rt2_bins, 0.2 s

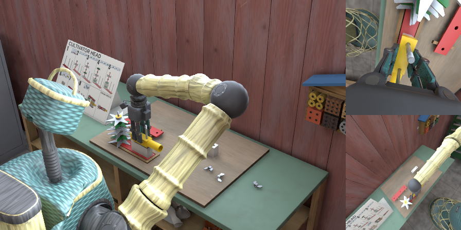R 561 107 107, -1 1 -100, 100 -9 -1, 32. Camera -588 -949 1194, 67 52 -54, 60 -80 -3

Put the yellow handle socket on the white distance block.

0 128 128 125 129 128 128 148
